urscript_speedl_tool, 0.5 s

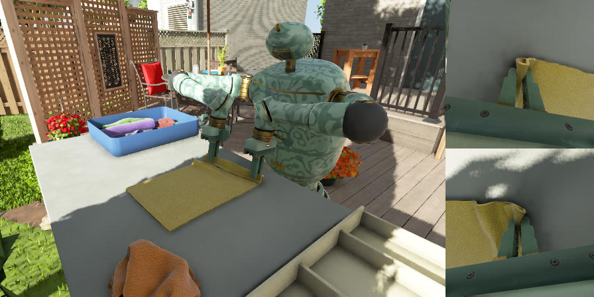R -35 407 872, -14 98 -10, 62 17 76, 7. L 111 407 742, -13 99 -11, -66 -17 -73, 11. Base. Camera 1232, 0 39 92, 100 -1 0

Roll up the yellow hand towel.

speedl(in_tool([-0.015, 0.056, -0.014, -0.15, -0.03, 0.19]), a=5) # right
rq_move(244) # right
speedl(in_tool([0.008, -0.016, -0.007, 0.13, 0.00, 0.22]), a=5) # left
rq_move(241) # left
set_base([0.000, 0.000, 0.000])
